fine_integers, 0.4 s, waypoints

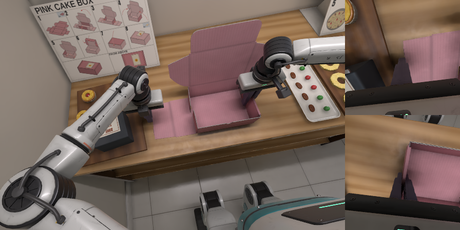R 478 -47 21, 0 -2 -100, 0 100 -2, 7. L 486 340 12, 0 4 -100, 0 -100 -4, 0. Base. Camera 209 248 627, 41 0 -91, -17 -98 -8
47800,-4685,2119,4,31409,-359,676,48617,33977,1240,-31014,72,-15,0,0,0,0

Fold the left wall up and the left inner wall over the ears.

47770,-4736,1565,-48,31450,-638,712,48647,33444,2618,-32241,46,39,0,-3,0,0
